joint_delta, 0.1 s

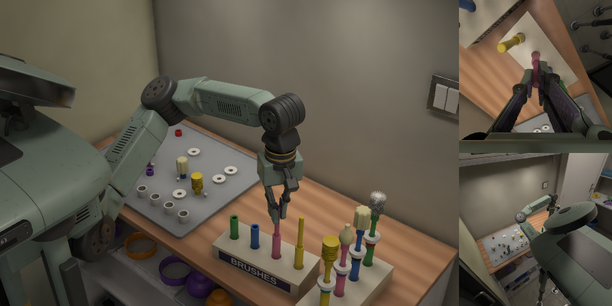R joints -15 116 68 102 59 103 28, 532 -298 175, 0 0 -100, -83 56 0, 7. Torso joints 591. Base. Camera -240 -874 993, 60 56 -57, 67 -74 -2

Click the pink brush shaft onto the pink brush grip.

R500499501503502498499493 B500500500
